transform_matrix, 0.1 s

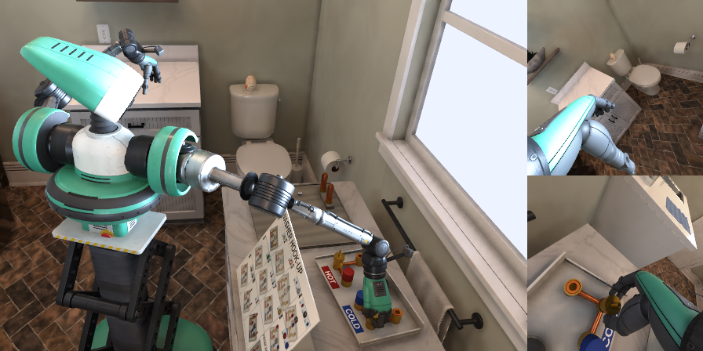R -53 -820 873, 18 9 -98, -89 -40 -20, 33, tips 16 21 125, 25 70 126, 6 69 125, -9 40 59, -22 40 54. L 490 83 1237, 0 0 -100, -100 0 0, 96, tips 15 12 123, 21 -106 124, 4 -106 125, -13 -107 122, -28 -104 102. Base. Camera -917 -646 1884, 81 16 -56, 22 -97 4
right matrix: 0.413 -0.893 0.177 -0.053 -0.911 -0.403 0.093 -0.820 -0.012 -0.199 -0.980 0.873; gripper: 0.033; thumb: 0.016 0.021 0.125; index: 0.025 0.070 0.126; middle: 0.006 0.069 0.125; ring: -0.009 0.040 0.059; little: -0.022 0.040 0.054
left matrix: 0.001 -1.000 -0.002 0.490 -1.000 -0.001 -0.002 0.083 0.002 0.002 -1.000 1.237; gripper: 0.096; thumb: 0.015 0.012 0.123; index: 0.021 -0.106 0.124; middle: 0.004 -0.106 0.125; ring: -0.013 -0.107 0.122; little: -0.028 -0.104 0.102
base: 0.000 0.000 0.000

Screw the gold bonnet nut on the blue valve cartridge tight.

right matrix: 0.776 -0.618 0.124 -0.052 -0.631 -0.758 0.166 -0.822 -0.009 -0.207 -0.978 0.873; gripper: 0.037; thumb: 0.016 0.020 0.125; index: 0.025 0.072 0.126; middle: 0.006 0.072 0.125; ring: -0.010 0.040 0.059; little: -0.021 0.040 0.054
